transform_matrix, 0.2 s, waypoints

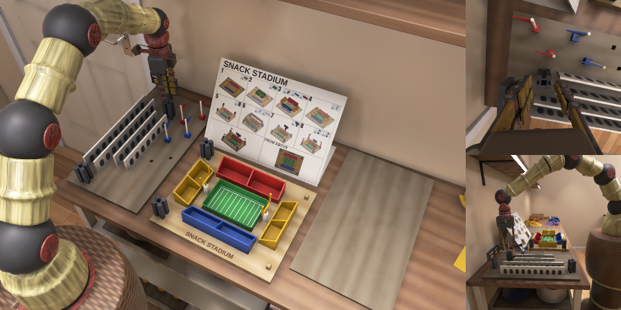R 725 198 128, 0 0 -100, -95 -31 0, 43. Base. Camera -91 -569 1085, 55 34 -76, 51 -86 -1
matrix: 0.308 -0.951 0.000 0.725 -0.951 -0.308 -0.001 0.198 0.001 0.001 -1.000 0.128; gripper: 0.043
base: 0.000 0.000 0.000

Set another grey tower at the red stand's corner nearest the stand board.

matrix: 0.250 -0.968 -0.001 0.723 -0.968 -0.250 -0.003 0.200 0.002 0.002 -1.000 0.111
